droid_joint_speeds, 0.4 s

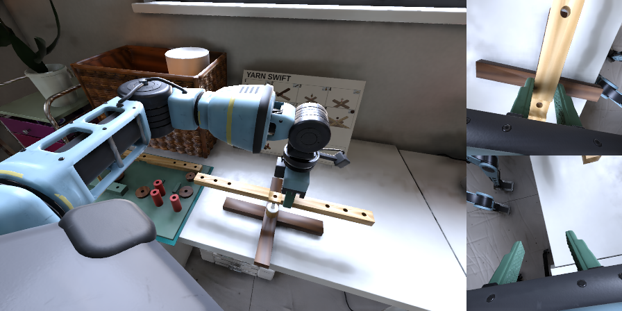R joints 111 44 -67 90 102 -97 -65, 540 -210 181, -14 33 -93, 92 39 0, 62. L joints 120 33 -91 99 88 -88 -2, 524 138 105, 0 -1 -100, -92 -38 0, 30. Torso joints 338. Base. Head 39 41. Camera 201 53 511, 58 48 -66, 64 -77 0

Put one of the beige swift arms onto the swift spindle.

[0.00, 0.00, 0.00, 0.00, 0.00, 0.00, 0.00, 0.43, -0.05, 0.00, -0.02, 0.02, -0.05, 0.04, 0.02, 1.00, -0.001, 0.000, 0.000, 0.000, 0.00, 0.00]
